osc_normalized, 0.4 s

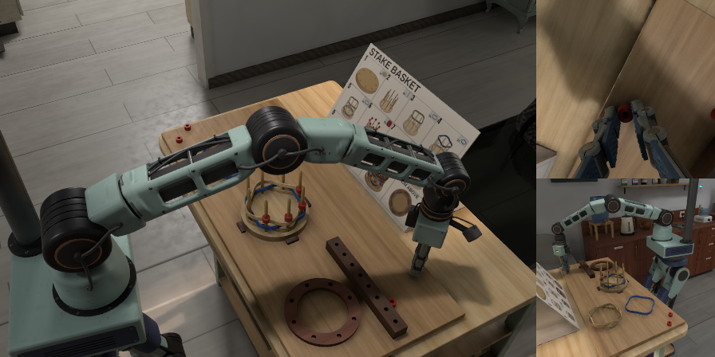R 701 -39 874, 0 1 -100, -61 -79 -1, 18. Base. Camera 164 -657 1874, 21 68 -70, 96 -29 0

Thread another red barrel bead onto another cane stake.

[-0.004, 0.007, 0.073, 0.000, 0.000, 0.000, 1.00, 0.000, 0.000, 0.000]
